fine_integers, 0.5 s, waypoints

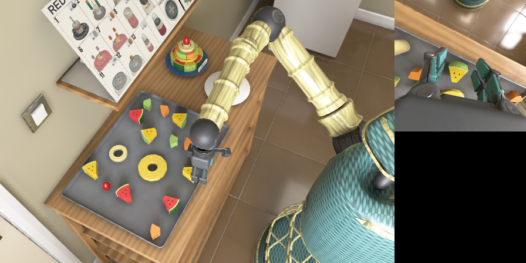R 579 13 929, 0 -2 -100, 9 100 -2, 65. Camera 481 570 2036, 11 -53 -84, -97 -22 1
57919,1277,92927,1352,31344,-251,6487

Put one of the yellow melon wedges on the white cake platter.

58137,1555,89784,1349,31450,-166,5987
